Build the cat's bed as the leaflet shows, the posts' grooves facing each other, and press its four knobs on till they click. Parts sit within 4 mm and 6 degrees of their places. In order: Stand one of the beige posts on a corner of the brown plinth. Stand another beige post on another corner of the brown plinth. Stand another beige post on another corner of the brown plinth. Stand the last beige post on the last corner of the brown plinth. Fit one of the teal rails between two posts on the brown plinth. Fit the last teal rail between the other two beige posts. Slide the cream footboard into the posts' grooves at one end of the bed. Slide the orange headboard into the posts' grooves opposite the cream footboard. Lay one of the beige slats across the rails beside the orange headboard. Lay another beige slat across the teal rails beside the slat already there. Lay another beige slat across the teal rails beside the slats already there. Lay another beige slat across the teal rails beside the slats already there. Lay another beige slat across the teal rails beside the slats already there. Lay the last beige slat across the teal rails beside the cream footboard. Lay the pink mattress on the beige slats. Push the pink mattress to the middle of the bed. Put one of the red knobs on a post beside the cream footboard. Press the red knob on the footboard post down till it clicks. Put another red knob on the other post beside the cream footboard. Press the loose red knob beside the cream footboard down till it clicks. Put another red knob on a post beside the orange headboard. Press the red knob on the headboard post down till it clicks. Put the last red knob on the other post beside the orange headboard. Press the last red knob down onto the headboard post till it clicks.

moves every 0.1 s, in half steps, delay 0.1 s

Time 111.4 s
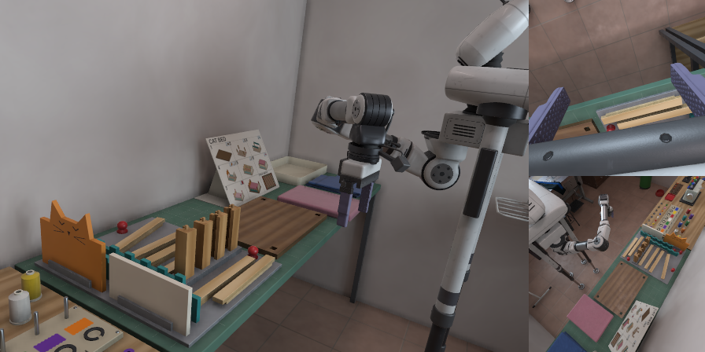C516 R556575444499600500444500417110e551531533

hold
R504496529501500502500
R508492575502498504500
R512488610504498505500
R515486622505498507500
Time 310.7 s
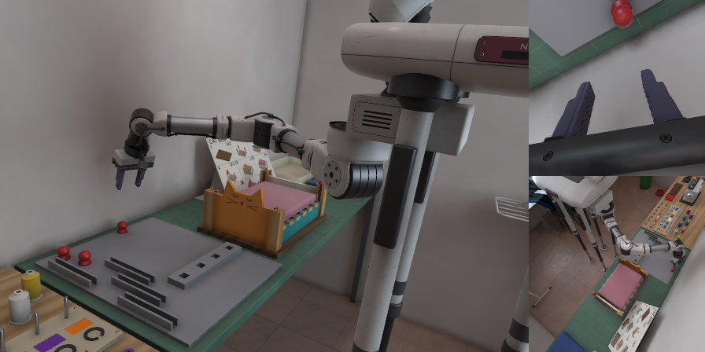C516 R398600530473592527431501428052e503547526

hold
hold
hold
hold
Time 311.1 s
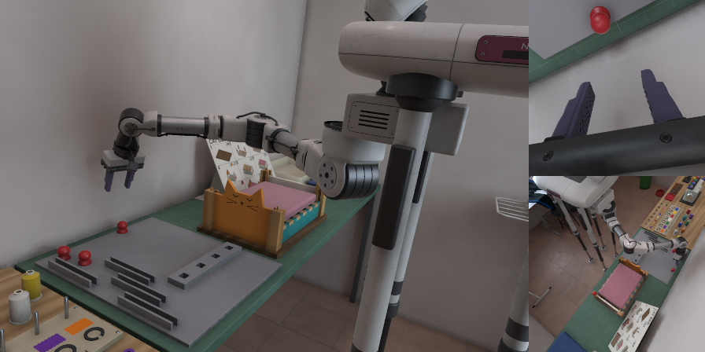C516 R397600528472592527432501427052e502547526

R501504502
R504524509
R507550517500502500500
R506570515
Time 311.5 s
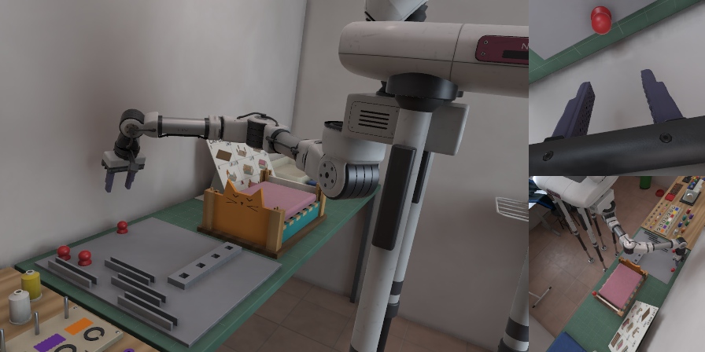C516 R397604529472592527432500427052e503549526

R504576509
R503566503
R503548501
R500526500
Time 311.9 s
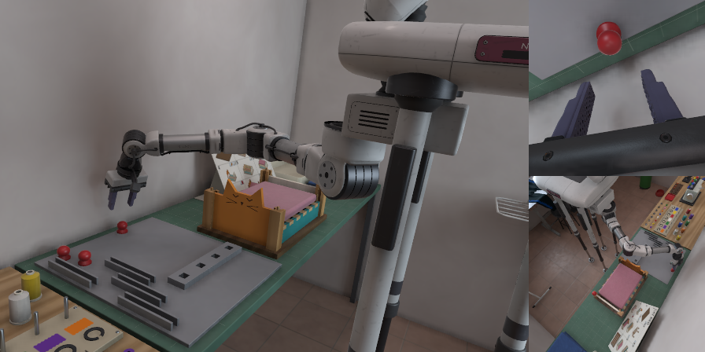C516 R398619531473592527431501428052e503556526

hold
hold
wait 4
R501498502
hold
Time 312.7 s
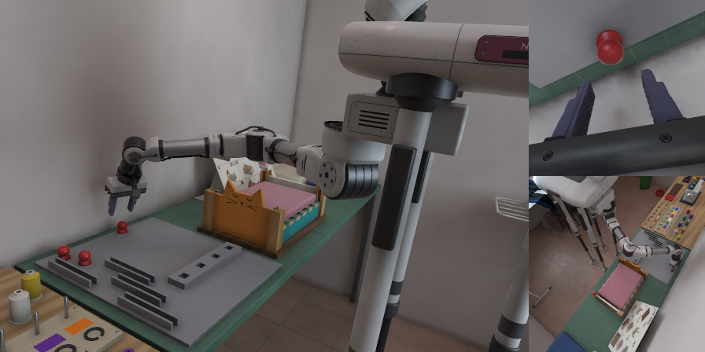C516 R398621531473592527431501428052e503556526

hold
hold
R502524499
R503546501
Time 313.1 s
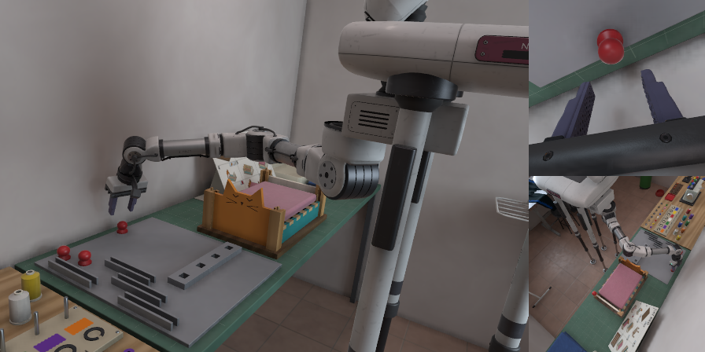C516 R398622531473592527431501428052e503557526

R500556500
R500552500
R500544500
R500532500
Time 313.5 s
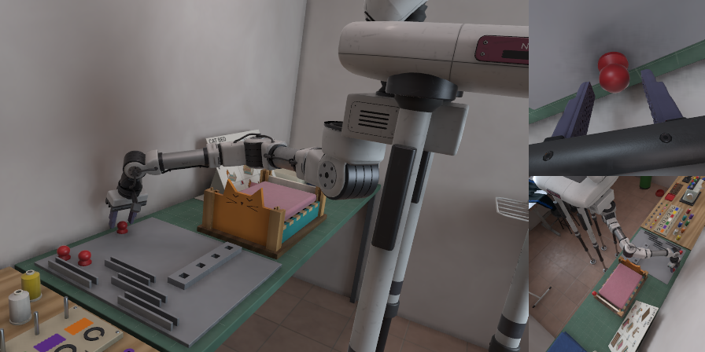C516 R398633531473592527431501428052e502563525

R499518498
hold
hold
R500500500500502500460
R501500502500502500460
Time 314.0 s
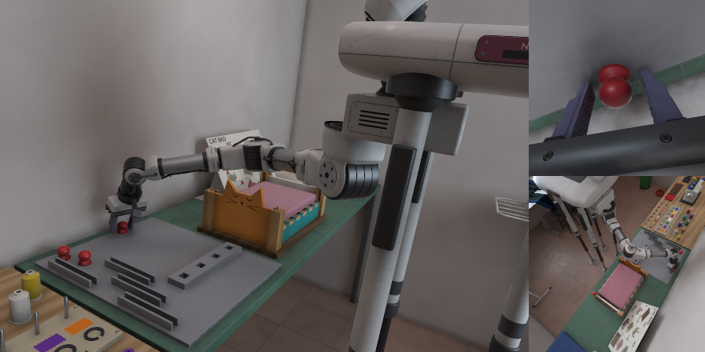C516 R398636531473592527431501428052e502564525

R500500500500500500460
hold
R500498500500500500460
R500500500500500500490
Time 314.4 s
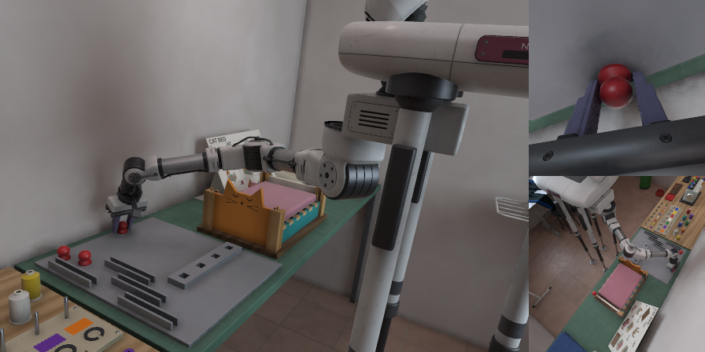C516 R398636531473592527431501428032e502564525

R500500500500500500490
R500500500500500500490
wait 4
R500476500
R503448503e510480509
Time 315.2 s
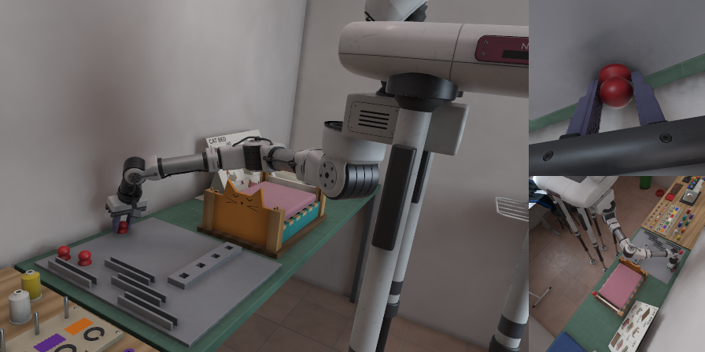C516 R398634531473592527431501428032e502563525

R514422513500502500500
R530412529499506498500
R549414549499510498500
R569426564500514500500
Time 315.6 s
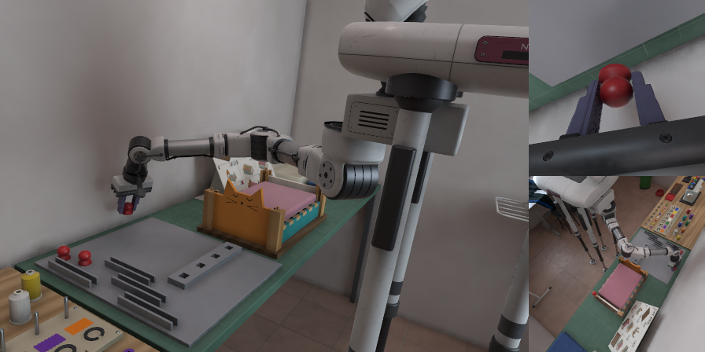C516 R404616537474592528428501431032e509554530

R581440579500516500500
R587454583500518500500
R590464584500518500500e578482525
R591468585499518498500e580488520
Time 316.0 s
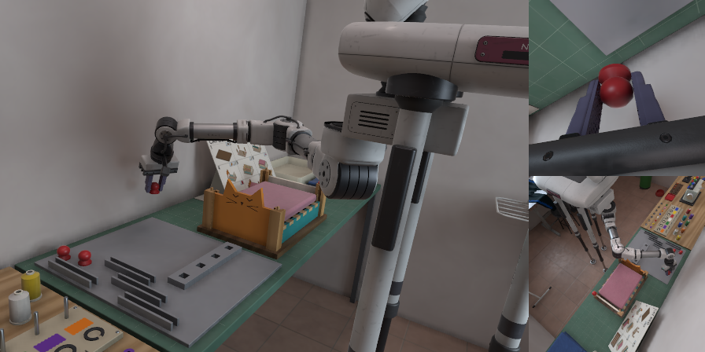C516 R423605554478592531419500441032e527548537

R591472587499518498500e576488516
R591474587500520500500e575490512
R591472587500520500500
R591472587500518500500
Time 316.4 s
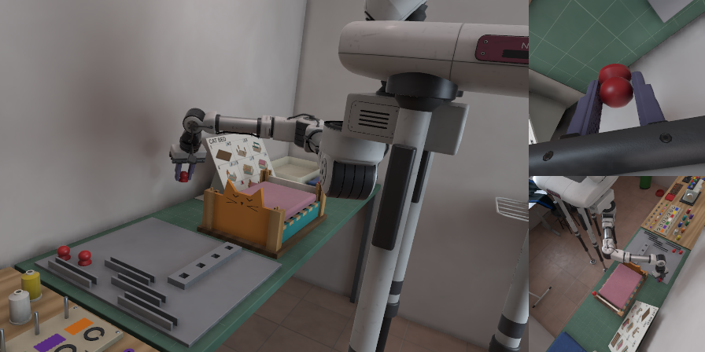C516 R443599574482592534412500453032e543545540

R591472585500518500500
R592474585500518500500
R593474586500520500500
R591472587502518499500
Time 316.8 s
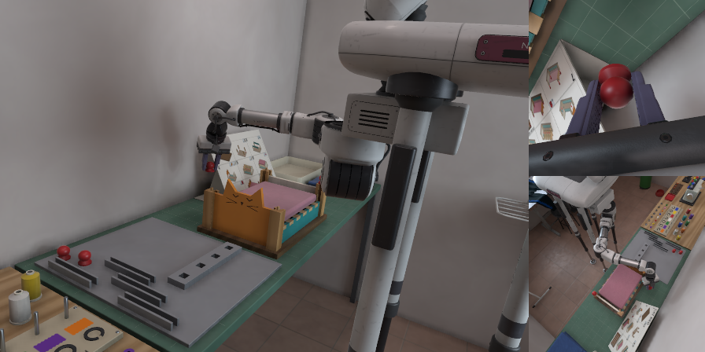C516 R463593592487593535406500466032e556542539

R591472587501518497500
R592472585499520498500
R592474585500520500500
R593474586502518499500
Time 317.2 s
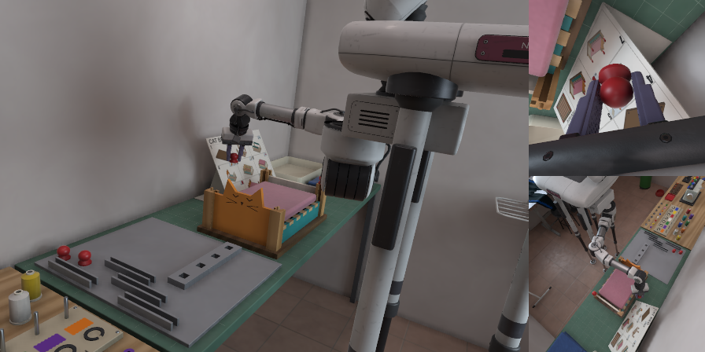C516 R483587611493593537402501480032e562540539

R593478586502518499500e510500498
R593486586500518500500e500506500
R589504582500518500500e489510505
R579520573502516499500
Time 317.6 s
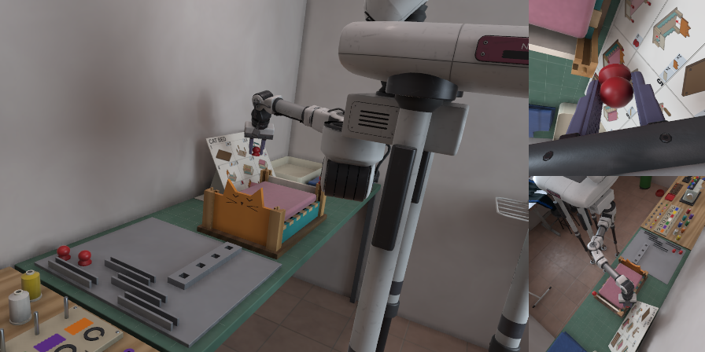C516 R504584630498593537400500493032e562540539

R554540551502512499500
R529548527
R509532511502502499500
R503512503
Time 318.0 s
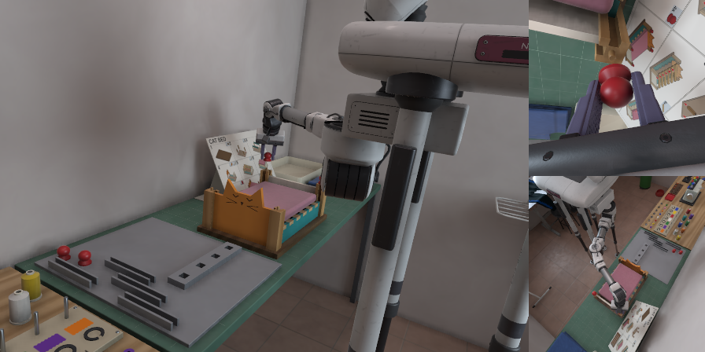C516 R512592637500593538400501498032e561545539

hold
hold
R498514501
R498528501
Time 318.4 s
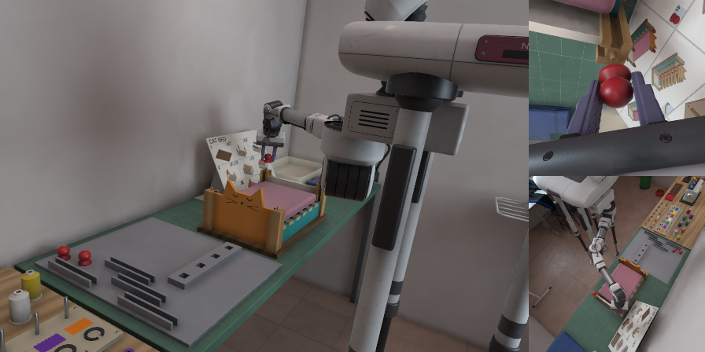C516 R512593637500592538400501499032e561545539

R498532501
R500528500
R500524500
R500518500
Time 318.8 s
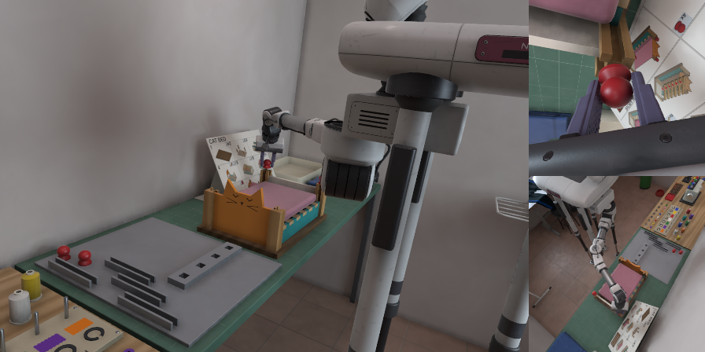C516 R512599638500592538400501499032e561548539

R500510500
hold
hold
R500500500500500500510
hold
